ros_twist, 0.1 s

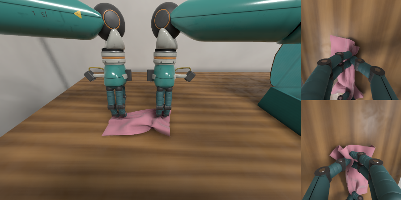R 440 -37 837, -19 1 -98, -98 0 19, 0, tips 0 -8 145, 12 4 147, -12 4 147. L 442 94 837, -20 0 -98, 98 0 -20, 0, tips 0 6 146, 12 -6 147, -12 -5 147. Base. Head 0 35. Camera 196 0 1055, 82 0 -57, 0 -100 0

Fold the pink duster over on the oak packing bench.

right_twist: {linear: {x: 0.041, y: 0.002, z: -0.027}, angular: {x: 0.00, y: 0.08, z: 0.00}}
right_gripper: {position: 0.000}
right_thumb: {thumb_x: 0.000, thumb_y: 0.000, thumb_z: 0.000}
right_index: {index_x: 0.000, index_y: 0.000, index_z: 0.000}
right_middle: {middle_x: 0.000, middle_y: 0.000, middle_z: 0.000}
left_twist: {linear: {x: 0.041, y: 0.000, z: -0.025}, angular: {x: 0.00, y: 0.13, z: 0.00}}
left_gripper: {position: 0.000}
left_thumb: {thumb_x: 0.000, thumb_y: 0.000, thumb_z: 0.000}
left_index: {index_x: 0.000, index_y: 0.000, index_z: 0.000}
left_middle: {middle_x: 0.000, middle_y: 0.000, middle_z: 0.000}
cmd_vel: {linear: {x: 0.000, y: 0.000}, angular: {z: 0.00}}
head: {pan: 0.00, tilt: 0.00}
